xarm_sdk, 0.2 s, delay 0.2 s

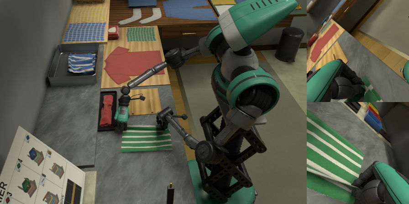R 572 -106 25, 7 0 -100, 17 98 1, 0, tips 14 39 125, 23 49 125, 4 48 125, -13 47 122, -27 49 109. L 336 -103 26, 8 -1 -100, 15 99 1, 0, tips 13 -42 126, 21 -51 126, 4 -49 126, -13 -47 122, -28 -49 109. Base. Camera 489 1017 1210, -6 -75 -66, -100 8 0
right.set_servo_cartesian([572.2, -105.5, 25.0, 179.4, 3.9, 170.0])
right.set_gripper_position(0)
right.move_thumb(14.4, 38.7, 124.9)
right.move_index(23.1, 48.9, 125.3)
right.move_middle(3.5, 47.8, 125.4)
right.move_ring(-12.6, 46.6, 121.7)
right.move_little(-27.5, 49.1, 109.3)
left.set_servo_cartesian([336.2, -102.9, 26.0, 179.7, 4.3, 171.4])
left.set_gripper_position(0)
left.move_thumb(13.2, -41.8, 125.5)
left.move_index(21.3, -50.7, 125.7)
left.move_middle(4.2, -49.4, 125.8)
left.move_ring(-12.5, -47.1, 121.8)
left.move_little(-27.9, -49.0, 109.0)
base.move(0.0, 0.0, 0.0)

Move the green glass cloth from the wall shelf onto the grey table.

right.set_servo_cartesian([572.3, -108.3, 25.5, 179.3, 3.8, 169.5])
right.move_thumb(17.0, 56.2, 118.8)
right.move_index(20.4, 39.4, 121.5)
right.move_middle(4.0, 43.4, 123.1)
right.move_ring(-12.6, 47.3, 121.7)
right.move_little(-27.5, 49.3, 109.3)
left.set_servo_cartesian([336.1, -105.2, 27.3, 179.7, 4.3, 171.4])
left.set_gripper_position(2)
left.move_thumb(16.4, -61.1, 118.8)
left.move_index(19.8, -38.7, 121.4)
left.move_middle(4.6, -44.0, 123.0)
left.move_ring(-12.5, -47.0, 121.8)
left.move_little(-27.8, -49.0, 109.0)
